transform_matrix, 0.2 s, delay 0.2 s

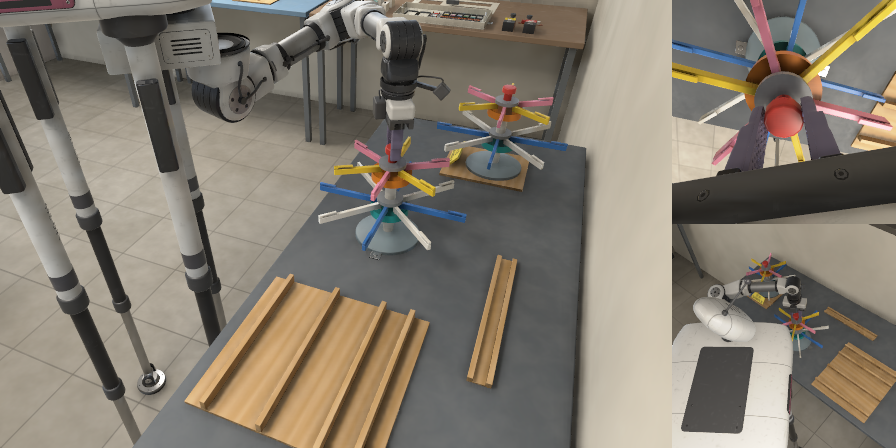R 558 -193 1024, 0 0 -100, -17 -99 0, 32. Base. Camera 206 -1047 1538, 20 77 -61, 97 -26 -1
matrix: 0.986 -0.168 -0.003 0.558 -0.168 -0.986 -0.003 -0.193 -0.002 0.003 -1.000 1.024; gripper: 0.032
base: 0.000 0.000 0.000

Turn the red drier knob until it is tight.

matrix: 0.474 -0.880 -0.004 0.558 -0.880 -0.474 0.000 -0.192 -0.002 0.003 -1.000 1.024; gripper: 0.000
